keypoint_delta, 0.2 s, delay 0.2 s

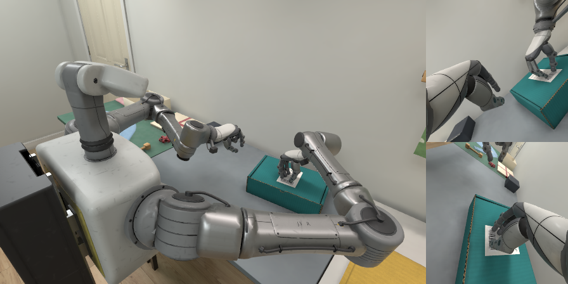R 303 617 771, 1 100 0, -53 0 85, 20, tips 16 33 134, 25 69 135, 6 69 136, -11 69 131. L 109 523 845, 43 85 30, -70 53 -48, 6, tips 16 -34 134, 17 -66 135, 7 -47 80, -11 -43 71. Base. Camera 724, 0 51 86, 100 -1 0

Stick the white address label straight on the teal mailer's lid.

R499514498500499495495499503t500500500i499500500m501500499r500500500 L501501500499499501499499501t500500500i500500500m500500500r500499499 B500500500
